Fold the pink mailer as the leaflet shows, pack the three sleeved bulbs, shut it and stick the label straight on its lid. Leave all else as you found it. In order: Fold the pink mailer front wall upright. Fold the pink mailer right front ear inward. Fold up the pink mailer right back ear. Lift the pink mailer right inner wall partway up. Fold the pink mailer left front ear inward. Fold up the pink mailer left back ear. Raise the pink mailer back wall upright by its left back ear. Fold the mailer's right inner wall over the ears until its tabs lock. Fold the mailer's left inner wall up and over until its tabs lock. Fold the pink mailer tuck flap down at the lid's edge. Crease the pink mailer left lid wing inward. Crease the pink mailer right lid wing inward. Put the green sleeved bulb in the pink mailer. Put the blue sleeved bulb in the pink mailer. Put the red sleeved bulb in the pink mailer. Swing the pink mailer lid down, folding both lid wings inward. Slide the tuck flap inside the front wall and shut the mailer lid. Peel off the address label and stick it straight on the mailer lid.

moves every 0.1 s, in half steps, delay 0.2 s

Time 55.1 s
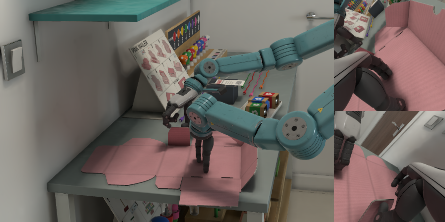C518 R501652659480596483428473436029t518517607i516577608m506543574e593604704 L521662624499600500506500400058t516490624i522416625m504417625e572616551

R494546475t499499500 Li499500501m500495501
R496530488t499499500 Lt500499500
Rt499500500
Rt499500500 Li500499500
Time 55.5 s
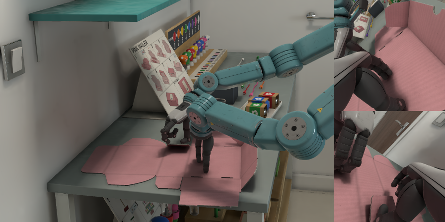C518 R500661652479596482428473436030t517516607i516577608m506543574e592607696 L521662624499600500506500400059t515490624i521416625m504416625e572616551

hold
hold
hold
R496478508500502500500t499501500 Lt501499501
R496450515500504500500e499478537 Li500498500m500497501
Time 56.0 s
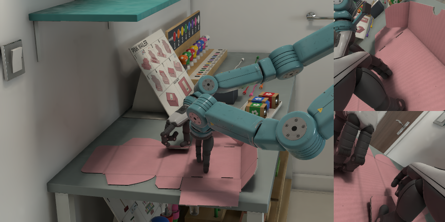C518 R500661652479596482428473436030t516516607i516577608m506543574e592607696 L521662624499600501506501400059t515490624i521416625m504415625e572616551

R499432526500504500500e502470548
R503430535t501500500e506470550
R511438551502494499500 Lm500498501
R525452563502486496500
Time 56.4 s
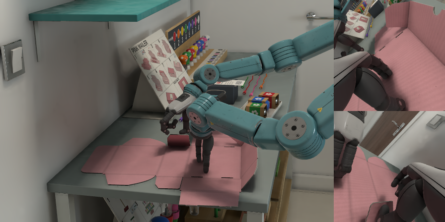C518 R500648657478596483427473438029t515516607i516577608m506543574e593602706 L521662624499600500506500400059t515490625i521416625m504415625e572616552

R540478574504476495500 Lt501500500
R554504579504468495500
R560518580505464494500
R560522580507464495500
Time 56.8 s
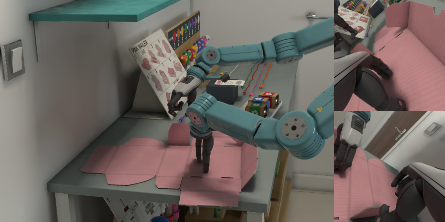C518 R509643672484597483437476426029t516516607i516577608m506543574e599599716 L521662624499600500506500400060t515491625i521416625m504415625e572616552

R561528579508464494500
R564536577508468494500 Li501499500
R563550571510476493500
R560564563510482493500e525506521
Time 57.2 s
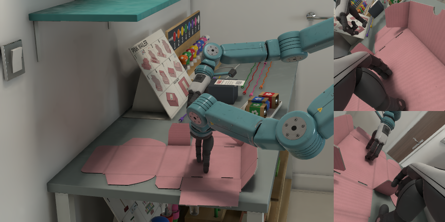C518 R522648689490598485457482412029t516516607i516577608m506543574e604599723 L521662624499600500506500400060t515491624i521416625m504415625e572616552

R550570553510488493500 Li500499500
R542566541508492494500 Lt500499500
R526558523507494495500
R510546507 Lm499498501
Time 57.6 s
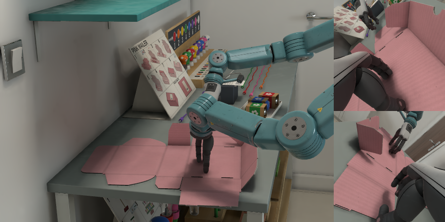C518 R534661700496599491465490407029t516516607i516577608m506543574e610602726 L521662624499600500506500400060t515491624i522415625m504415625e572616552

R499528491
R494512482
Li499500500
R499504491498500501500
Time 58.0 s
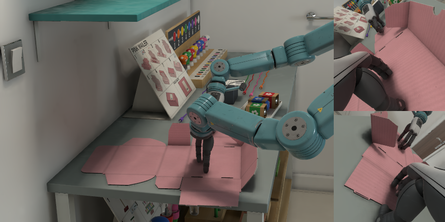C518 R535667700497600493466492406030t516516607i516577608m506543574e609604724 L521662624499600501506501400060t515491624i521415625m504416625e572616552

R497494492488500504500
R497480492480500507500 Lm500497501
R497466492476500507500t501502499 Li500501500
R497462490479500508500t501503498 Lt501499500
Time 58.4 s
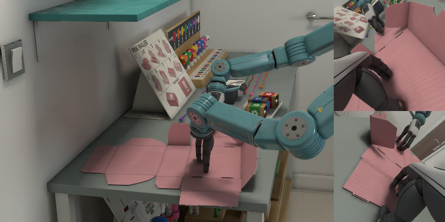C518 R535665700494599486467485407031t515514608i516577608m506543574e611604725 L521662624499600501506501400060t515491624i521415625m504416625e572616552

R496460481483500504500
R494460475t501504498 Li501501500m501497501
R492462469496500501500 Lt502497501
R492464461 Lm501496501
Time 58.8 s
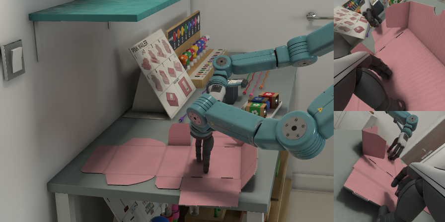C518 R535657698491597476468474409030t516515607i516577608m506543574e613604727 L521662624499600501506501400061t515492624i521416625m504416625e572616551

R491468453 Lm500496501
R491476450e497494502
R492488469 Lt501497500
R496502498500500497500 Lm500496501
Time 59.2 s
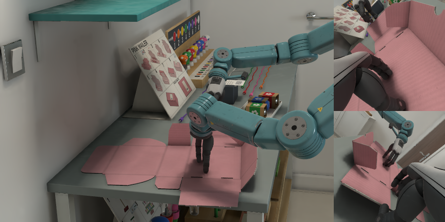C518 R534649691490597476468474409028t517518606i516577608m506543574e613602728 L521662624499600500506500400060t515492625i521416625m504416625e572616552

R502518533505500497500 Lt501497500
R504532558508500497500t500499500
R504550558512500496500t499498501 Li499500500m500496501
R504566537512500496500
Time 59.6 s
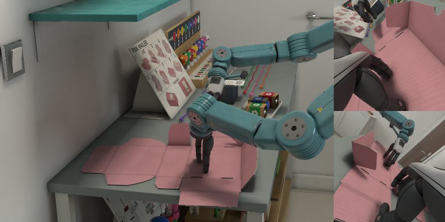C518 R535652696492597479467478408027t517519606i516577608m506543574e613601728 L521662624499600500506500400060t515491624i522416625m504416625e572616552

R498564501509500496500 Lt501496500
R494548475
R492514461504500499500 Li500500501
R493482459
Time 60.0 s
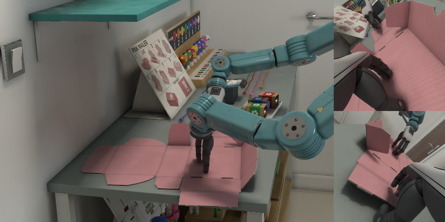C518 R535664698494599485467484407029t516517607i516577608m506543574e611605724 L521662624499600500506500400060t515491624i521416625m504416625e572616552

R492462461498502501500
R493458463494500502500e503488510
R495456465490500503500e500490510
R493456463490500503500t501500500e500492507
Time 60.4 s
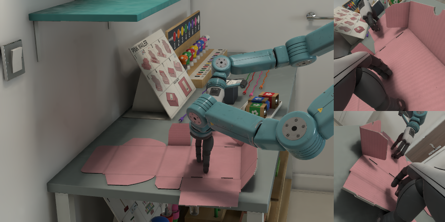C518 R534658690493599485467483407029t515516607i516577608m506543574e611603726 L521662624499600501506501400060t515491624i521416626m504415625e572616551

R490452455 Lt502496500m499497501
R491448445496500501500 Li500500499
R490446441
R492450440t500500499
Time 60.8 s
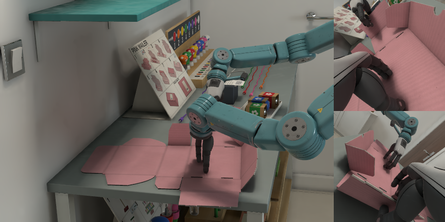C518 R533647680492598480467478408030t516516607i516577608m506543574e610601727 L521662624499600501506501400061t515491624i521416626m504415625e572616551

R490458434 Lm500498501
R488466428
R489480422t501501499m500499500 Lt502495500
R489492422t501502499
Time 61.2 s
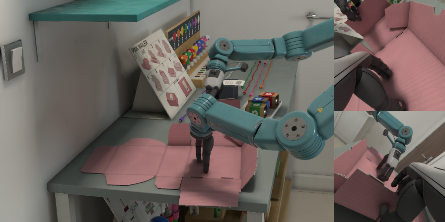C518 R531637667492598480467478408031t516515607i516577608m506544574e606599724 L521662624499600501506501400061t515491624i521416625m504415625e572616551

R489502429
R490508441e480502475
R495506465
R497502485t502503498m500498500
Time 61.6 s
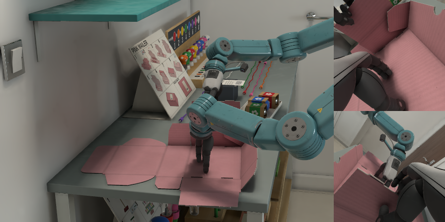C518 R529636652492598480467479408031t515515608i516577608m506545575e600599718 L521662624499600501506501400061t515491624i521416625m504415625e572616551

Rt502504498 Lt502494500
Rm500498499
Lt502494501
Rt501504498
